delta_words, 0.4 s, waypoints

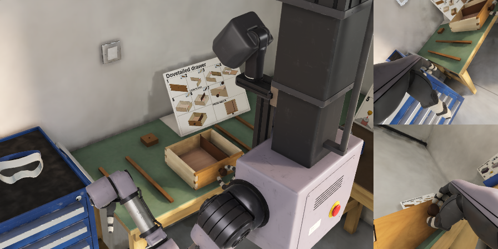R 158 1235 1513, -59 0 80, 64 -60 47, 37, tips 15 21 124, 23 73 125, 5 73 125, -11 40 65, -27 38 59. L -244 1122 1153, 0 100 0, 17 0 -99, 96, tips 15 12 123, 26 -106 124, 5 -106 126, -16 -107 122, -39 -99 105. Base. Camera 1281, 0 55 83, 100 -1 0

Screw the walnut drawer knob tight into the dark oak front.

R right 0 tipaway 13 tipright 19 close 13t500507500i499492500m500492500r500500501l500500501 L right 0t500500500i500500500m500500500r500500500l499497498 B500500500
